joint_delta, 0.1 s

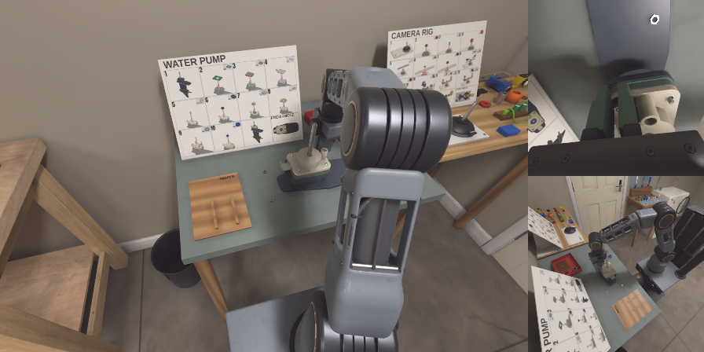R joints 20 24 92 1 65 -112, 506 -155 96, -2 3 -100, -100 -3 1, 9. Torso joints 424. Base. Head -14 49. Camera 16 147 590, 64 -16 -75, -25 -97 0

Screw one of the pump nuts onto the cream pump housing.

R500501497501502502515 B500500500
